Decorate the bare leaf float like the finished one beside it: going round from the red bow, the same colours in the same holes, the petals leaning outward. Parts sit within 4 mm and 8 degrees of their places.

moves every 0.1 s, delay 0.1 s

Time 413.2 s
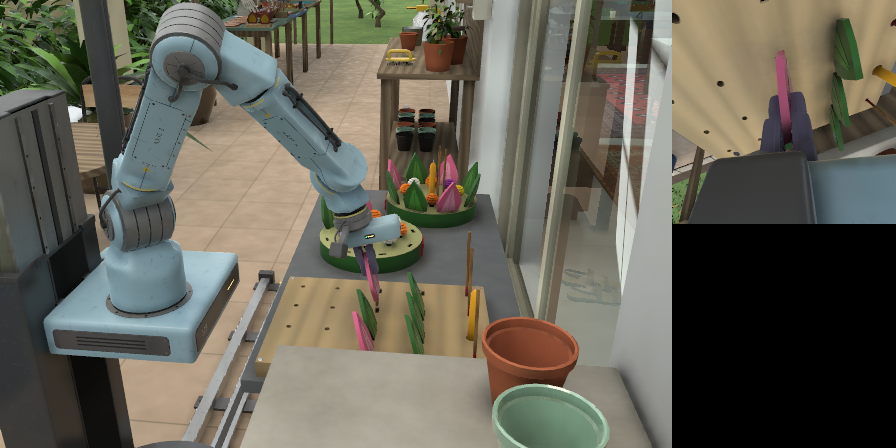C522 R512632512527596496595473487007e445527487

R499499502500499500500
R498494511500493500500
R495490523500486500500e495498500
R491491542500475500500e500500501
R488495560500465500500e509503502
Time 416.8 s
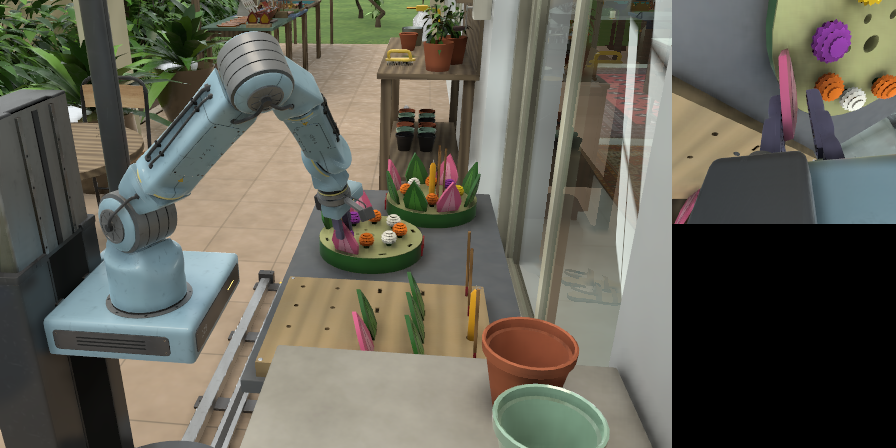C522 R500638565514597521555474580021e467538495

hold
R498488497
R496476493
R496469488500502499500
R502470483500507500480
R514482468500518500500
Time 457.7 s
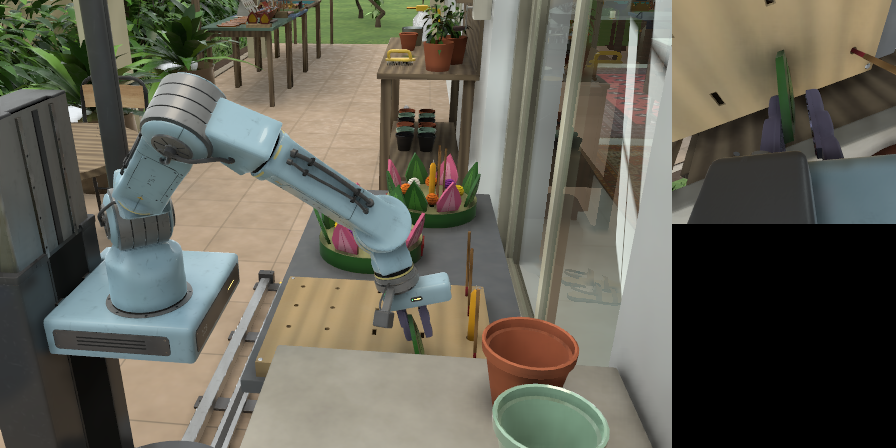C522 R528641472527596496595472487020e447547462

R500500500500500500488
R500500500
hold
hold
R500498500
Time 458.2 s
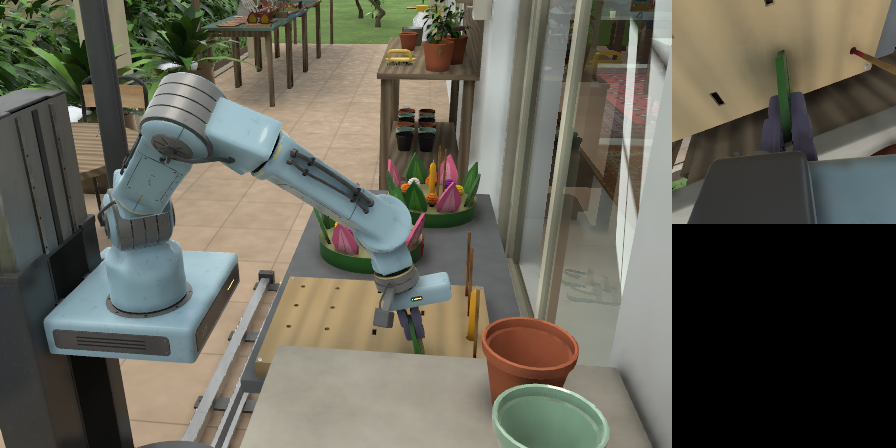C522 R528641472527596496595472487007e447547462

R500491500
R500484500
R500481500
R500483500
R500489500
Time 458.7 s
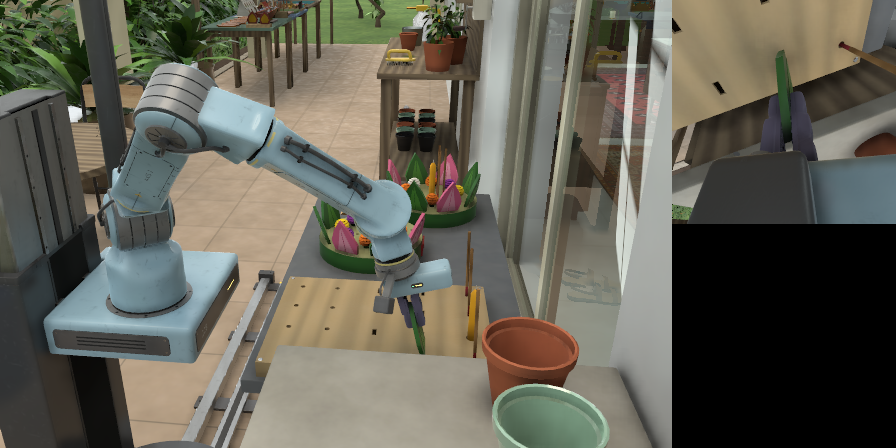C522 R528634472527596496595472487007e445544463

hold
hold
hold
hold
R502494509499506500500
R504488519500513500500
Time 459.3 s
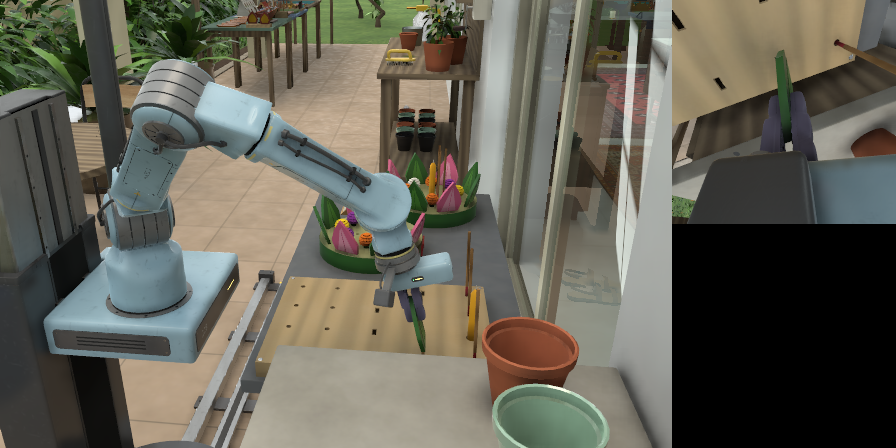C522 R528632472527596496595472485007e444543464

R506486534500522501500e515478539
R506489543500529501500e521476549
R508489552500533500500
R508489554500536500500
R509488558500539500500
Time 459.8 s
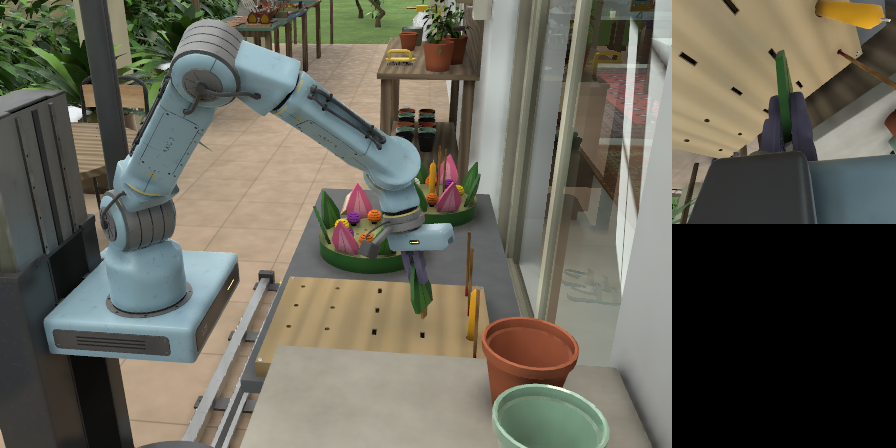C522 R532625494522596484577473442007e452533484

R510487562500541500500
R509487562500541500500e526504544
R509488562500541500500e527509541
R509488563500542500500e527512541
R509488562500541500500
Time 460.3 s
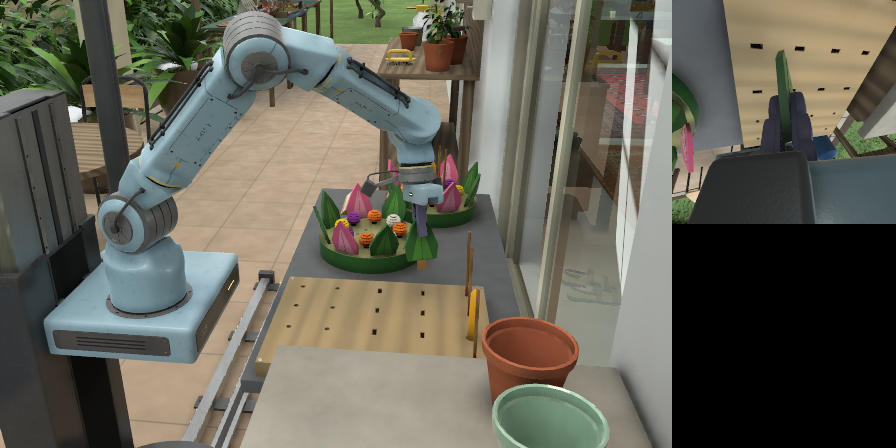C522 R537618528505596473514473405006e466532510

R509488564500541500500
R508488564500541500500
R508488563500541500500
R509488563501541500500e521526540
R509489564501541500500e520530540
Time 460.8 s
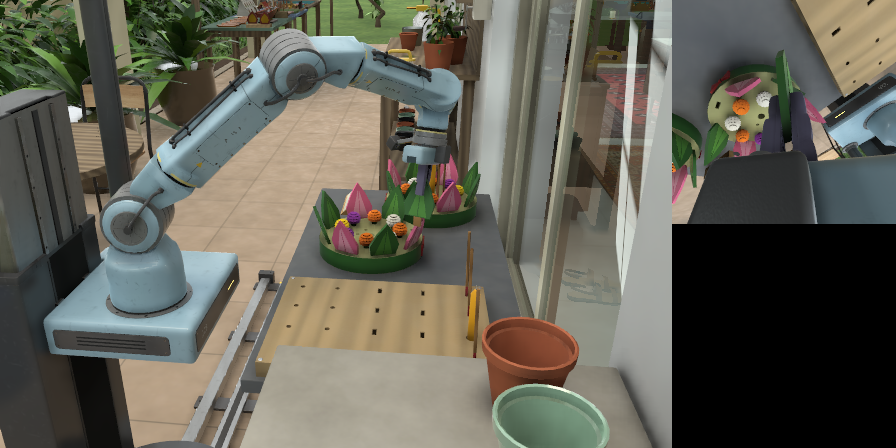C522 R541611563485596478442473423006e479541534

R510491562500540500500e517532542
R509495557500536499500e515533540
R507505543500527499500e511529529
R505514528500519500500e509523518
R504521517501512500500e507516509
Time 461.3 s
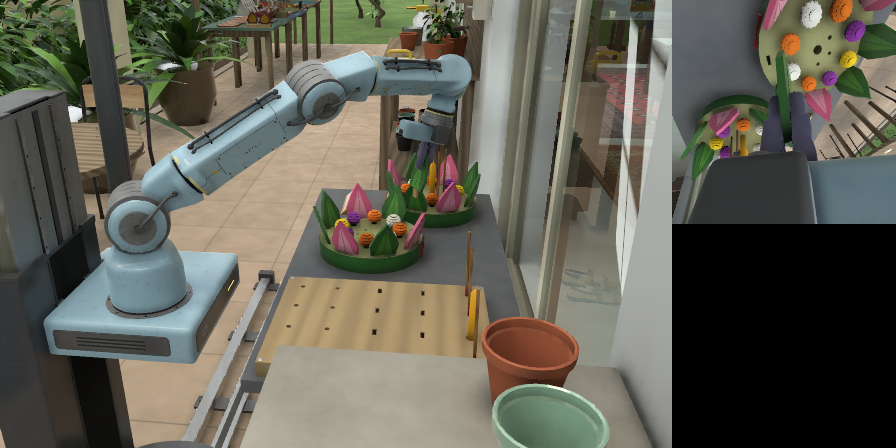C522 R545609593475596491407474473006e487558555

R503527510501507500500e506512502
R501532504
R500533501500501499500
R500531500
R500522500
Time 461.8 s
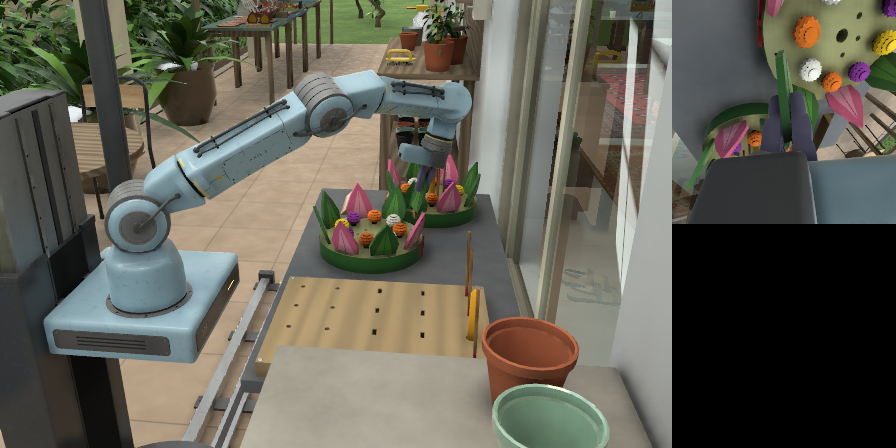C522 R546625597475597494405474482006e491565557

R500511500
hold
hold
hold
R499504500501499500500
R498509500
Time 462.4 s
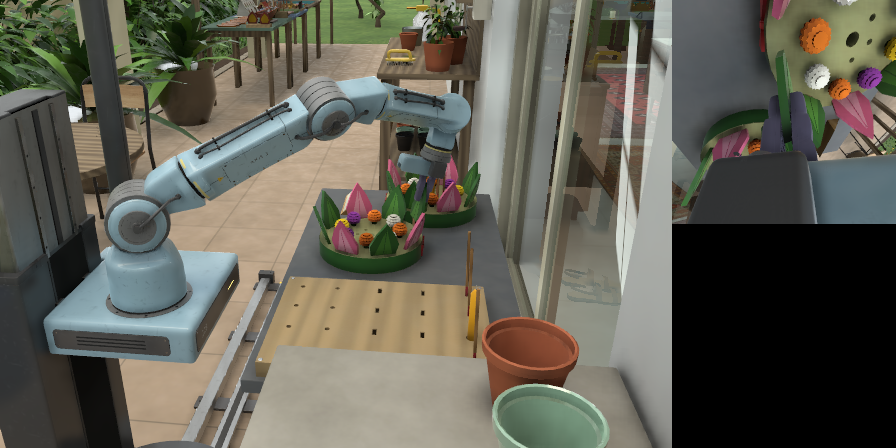C522 R546630597475597494405474482006e491566556

R498511500501500501500
R499512501
R500513500500500500500
R500513500
R500508500
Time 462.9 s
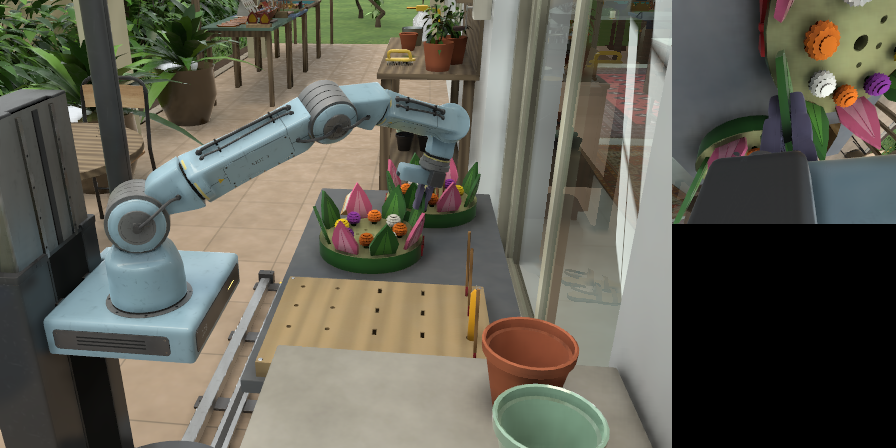C522 R545636597474596495405474481006e492568555

hold
hold
R500500500500500500514
hold
hold
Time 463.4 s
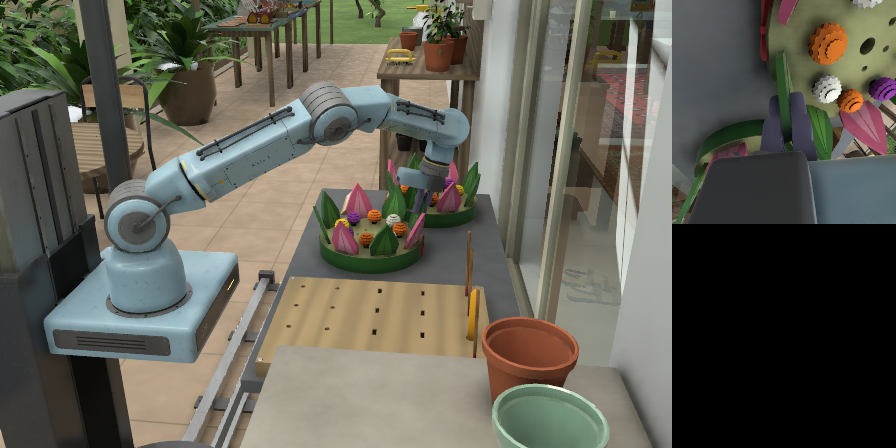C522 R545638597474597495405474481008e493569555

hold
hold
R502499501
R504499501
hold
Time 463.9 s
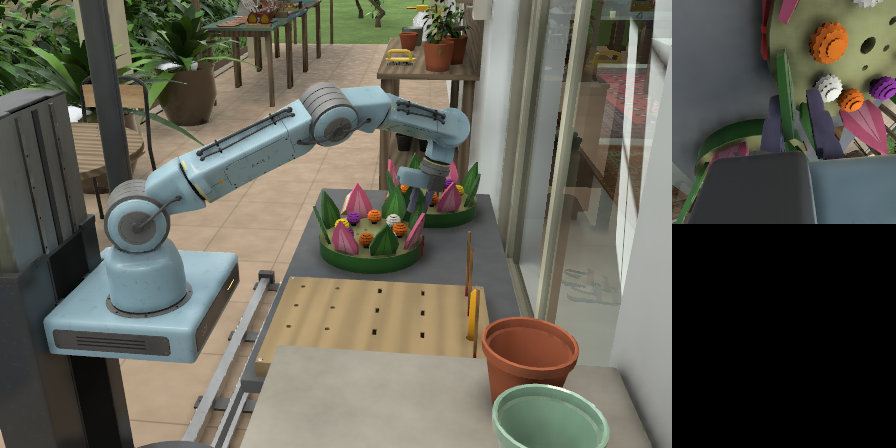C522 R546638597474596495405474481021e493569556

R501500500
hold
hold
R505488501
R509474500500500500506
R509468494500499499500
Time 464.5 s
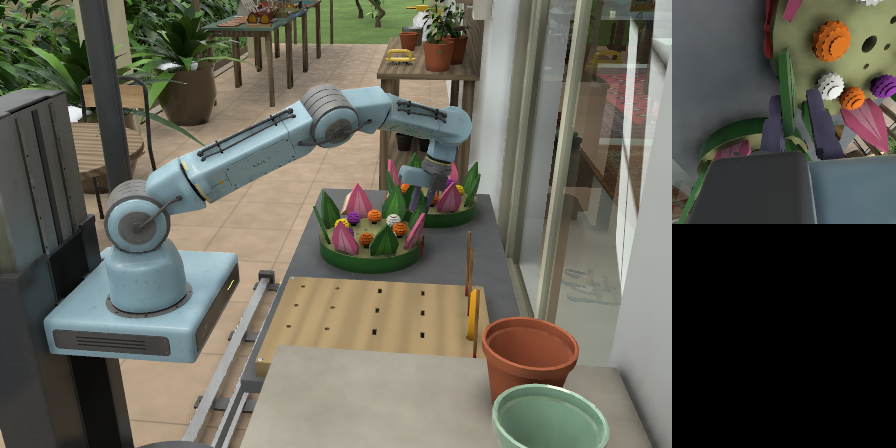C522 R547636597474597495405474481021e493570557

R508469484500498499500
R507476464501496498500
R506486445501493496500e495469456
R505490434501492496500
R504490436501492496500
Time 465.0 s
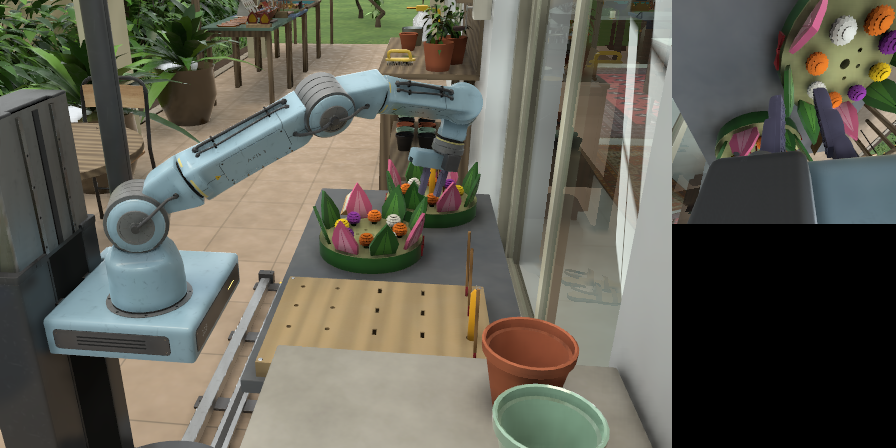C522 R552622583478597494406478475027e491561548

R504490437501492496500
R504490437502493496500
R505491436502493496500
R505491436501492496500e489489461
R505491437501492496500
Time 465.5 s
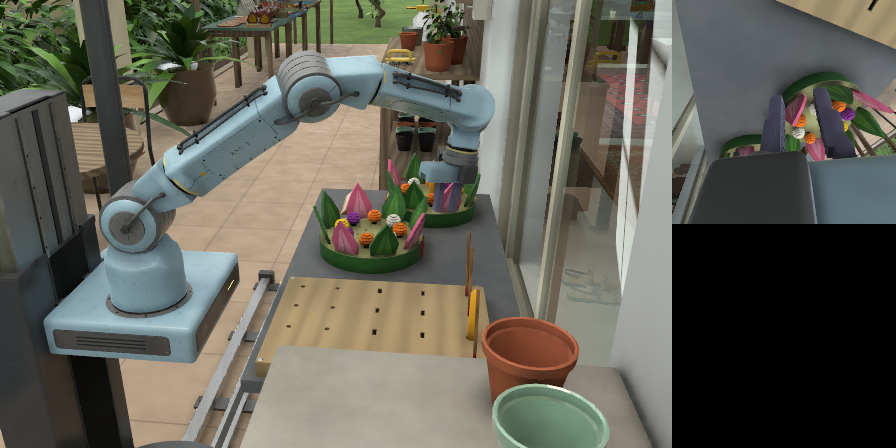C522 R554617547487599495409486461027e485549525

R505491436502493496500
R504490436502493496500
R505491438502493496500
R505493439502493497500
R504497443502493497500e496508469
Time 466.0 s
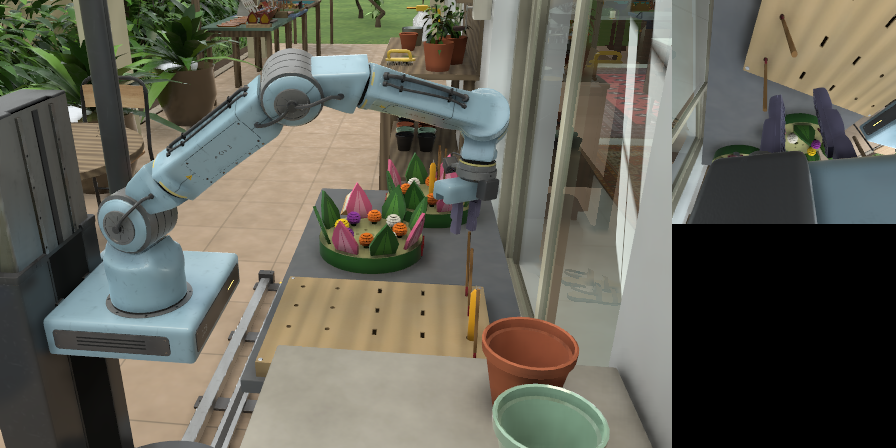C522 R557611512495600497415494448027e479546506

R503505456502495497500
R502513469501497498500
R502520482500498499500
R501525490500498499500
R500527494
